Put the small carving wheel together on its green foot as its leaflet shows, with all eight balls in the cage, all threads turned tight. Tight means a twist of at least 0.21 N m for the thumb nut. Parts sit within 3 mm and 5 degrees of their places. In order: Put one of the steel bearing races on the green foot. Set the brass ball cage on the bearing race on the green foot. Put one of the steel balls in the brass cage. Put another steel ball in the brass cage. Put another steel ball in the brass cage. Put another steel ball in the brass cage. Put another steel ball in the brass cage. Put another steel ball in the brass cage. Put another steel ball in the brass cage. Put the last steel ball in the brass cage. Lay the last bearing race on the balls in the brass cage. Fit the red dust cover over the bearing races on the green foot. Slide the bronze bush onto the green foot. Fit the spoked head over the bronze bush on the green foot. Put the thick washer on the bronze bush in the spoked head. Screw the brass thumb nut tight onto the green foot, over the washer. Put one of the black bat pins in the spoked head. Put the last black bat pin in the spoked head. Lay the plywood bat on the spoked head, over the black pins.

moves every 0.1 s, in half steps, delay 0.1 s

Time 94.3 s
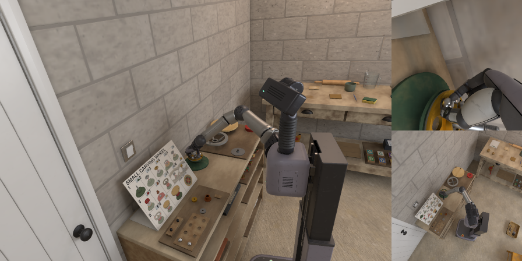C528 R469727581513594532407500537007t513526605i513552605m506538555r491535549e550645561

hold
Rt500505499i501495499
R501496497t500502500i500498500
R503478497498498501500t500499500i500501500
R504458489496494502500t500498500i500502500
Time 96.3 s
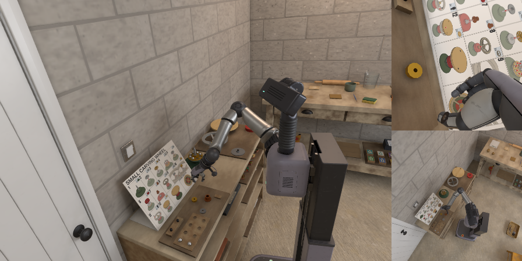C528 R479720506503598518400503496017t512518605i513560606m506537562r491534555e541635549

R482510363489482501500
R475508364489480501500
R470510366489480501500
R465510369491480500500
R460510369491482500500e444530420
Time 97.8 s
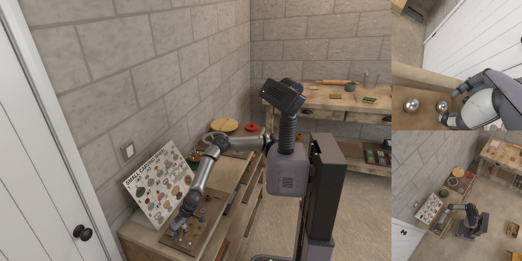C528 R456734434500600500409501458017t512518605i513560606m506537562r491534555e514657501

hold
R500500500500500500500
hold
hold
R501508502t500506500i500495500
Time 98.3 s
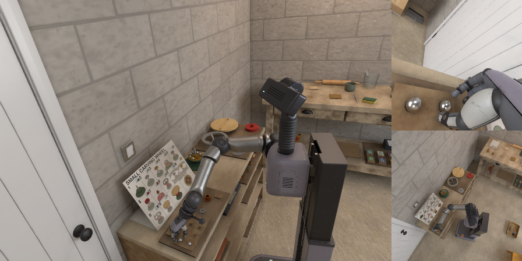C528 R455735434500600500409500458017t512518605i513560606m506537562r491534555e514659501

R502518504t500507500i500494500
Ri500494500
R501508502t500505500i500493500
Rt500505500i500493500
R502502499t500502499i500497499
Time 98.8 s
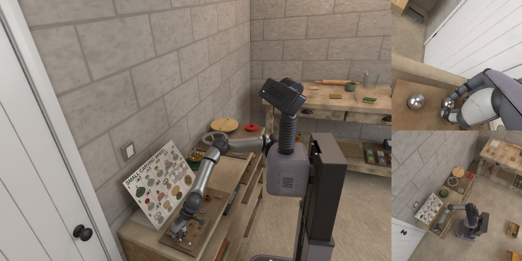C528 R455738434500600500409500458007t512525605i513554606m506537562r491534555e514660501

Rt501506498i501493498
Rt501507497i502492497m500500497r500500498
Rt501508498i502491498
Rr500500497
Ri501492498m500500497
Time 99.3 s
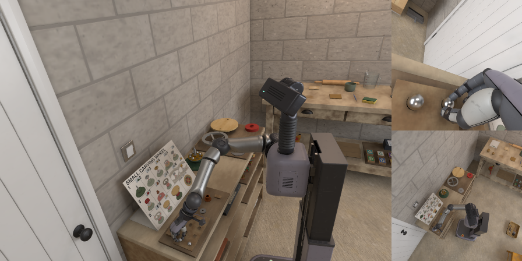C528 R455738434500600500409500458006t513526604i513553606m506537559r491534553e514660501

Rr500500498
hold
R502500499m500500498r500501498
R503488501500502500500
R503472503500508500500
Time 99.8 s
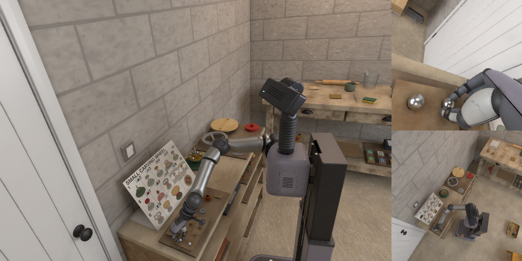C528 R455738434500600500409500458006t513526605i513552606m506537556r491534550e514660501

R504454514500520500500
R506446528500532500500
R510452555500540500500
R513464577500544500500e511458548
R517474595501546497500
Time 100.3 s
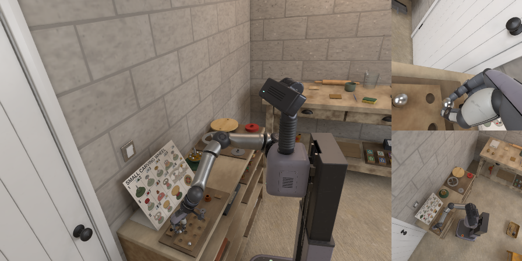C528 R456729441500600500403500477006t513526605i513552606m506537555r491535550e515653504

R518478602501546497500
R519480604502546499500
R519482604500546500500e521470556
R519480604500548500500e521476556
R519480604502548499500e522480554
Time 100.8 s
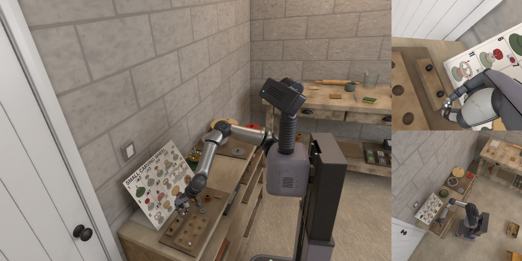C528 R460724463500600499401500512006t513526605i513552606m506537555r491535550e518644516

R519480604502548499500
R519482604502546499500
R519482604500546500500
R519482604500546500500
R518480602500548500500e530488546
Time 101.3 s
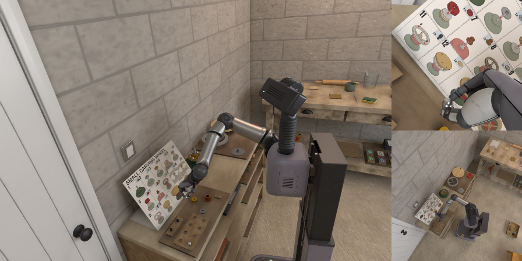C528 R463720487500600499412500547006t513526605i513552606m506537555r491535550e524639528

R518480602502548499500e529492544
R518480602502546499500e531492543
R519482604502546499500e530492541
R519482604502546499500e531494539
R518480602502548499500e530496537
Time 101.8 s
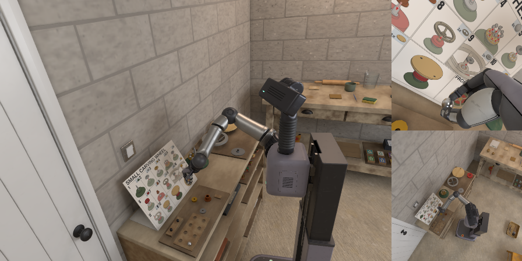C528 R467716513500600499437500577006t513526605i513552606m506537555r491535550e532637540

R518482602500548500500
R518480602500546500500
R518480602502546499500
R518480602502546499500e527504530
R518480602502548499500
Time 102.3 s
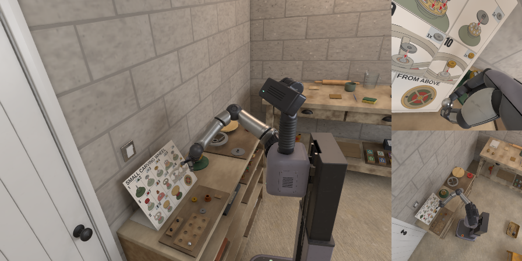C528 R470712536500600500468501595006t513526605i513552606m506537555r491535550e538636547

R518482602500548500500
R518480602500546500500
R520480601502546499500e518510520
R520480601502546499500
R520482601502546499500
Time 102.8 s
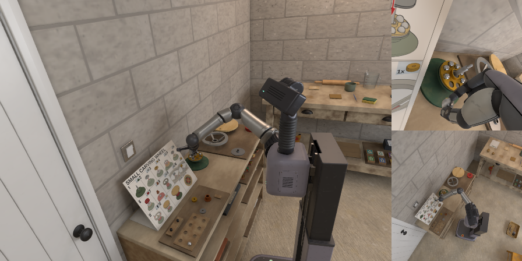C528 R474708559500600499504501600006t513526605i513552606m506537555r491535550e542638553

R517486595503546501500
R516496589503546501500
R513514573500548500500
R510534557500546500500e472542497
R506556537502546499500e463552491
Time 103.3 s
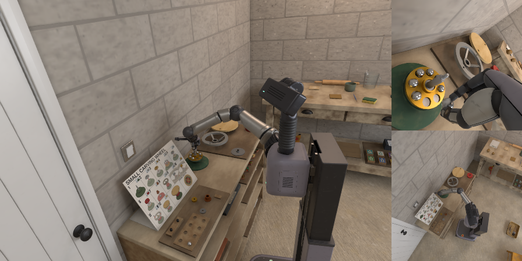C528 R477708577500600499536501593006t513526605i513552606m506537555r491535550e541641553

R504570518502542499500e461556487
R501568506503534501500e465552485
R502558499501522502500
R501534497501512502500
R503514497
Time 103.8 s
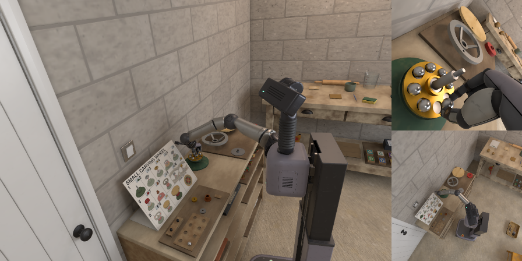C528 R477723581500600500559500581006t513526605i513552606m506537555r491535550e534652551

hold
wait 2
R500502500
R500508500
R500516500
R501518497
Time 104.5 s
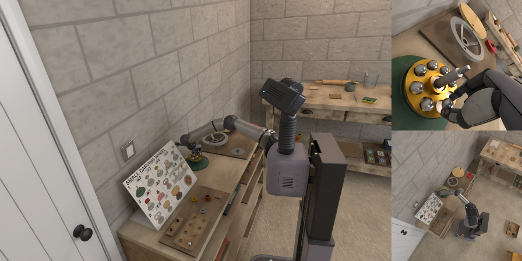C528 R477725581500600500560500580006t513526605i513552606m506537555r491535550e533654550

R501512497
hold
hold
Rt501505499i500494498r500501499
R501494497t500502500i500498500r500500499
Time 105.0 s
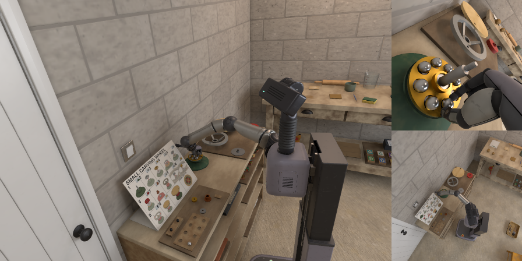C528 R477727581500600500560500580006t513526605i513552606m506537555r491535550e532655550

R501482497500494500500t500499500i500501500r500499500
R501466497500486500500t500498500i500502500r500499501
R502444495500474500500t500497500i500503500r500500501
R501430488500466500500t500495500i500507500m500500501r500500501
R500430471500458500500t500495500i500507500m500501503r500500503
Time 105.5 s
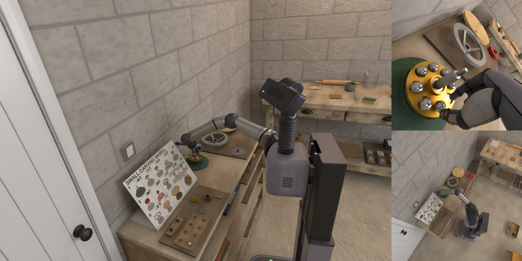C528 R477721581500600500552500586010t513523605i513555606m506537555r491534550e535651551

R497442455500456500500i500505499r500500504e538456516
R496462434500454500500i500502499m499500505r500500504
R494482415500454500500
R493498402500454500500m500499503r500500502
R491506394500454500500e500482491
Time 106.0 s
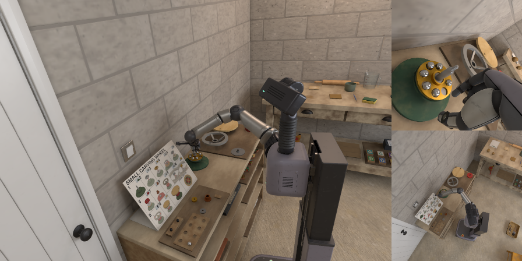C528 R476711566500600500516500599018t512519605i513561605m505537561r491534555e542640553

R492508391500454500500i500499500m500500501e495486489
R492510390500454500500e492488486
R492510391500454500500e485490482
R492510390499454498500e482492480
R492510390499454498500
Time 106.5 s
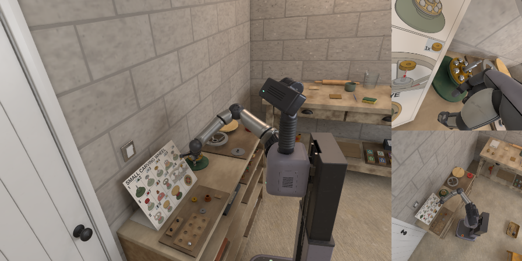C528 R474714542500600500481500598017t512518605i513561605m505537562r491534555e540637550

R493510389498454501500
R492510391498454501500
R492510391498454501500e474496468
R492510391500454500500e471500465
R493512389500454500500e470502463
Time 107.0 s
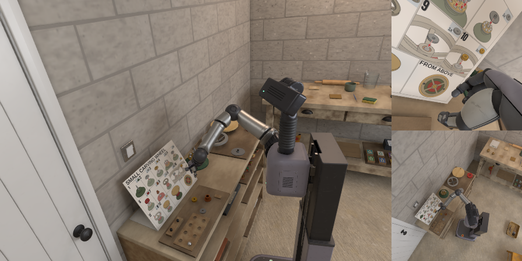C528 R473716521500600500451500587017t512518605i513561605m505537562r491534555e536636544

R492512390500454500500e469502461
R492512390500454500500e468504459
R492510390500454500500
R492510391500454500500
R492510391498454501500
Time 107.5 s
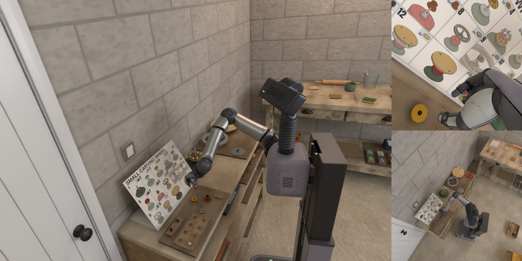C528 R471719497500600500423500564017t512518605i513561605m505537562r491534555e529636535

R492510391498454501500e473512455
R492510391498454501500e473516455
R492512391500454500500e473516451
R492510391500454500500e474516448
R492512391500454500500e476518447
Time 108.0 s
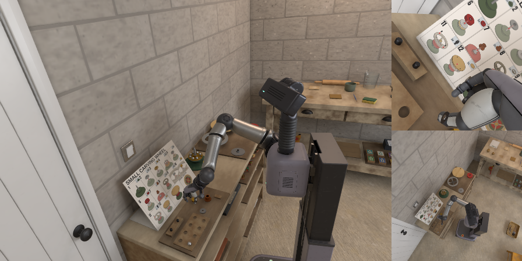C528 R469722470500600500405500530017t512518605i513561605m505537562r491534555e521639521

R492510391500454500500e479520448
R492510391498454501500
R492510391498454501500
R492512391498454501500
R491512394500454500500
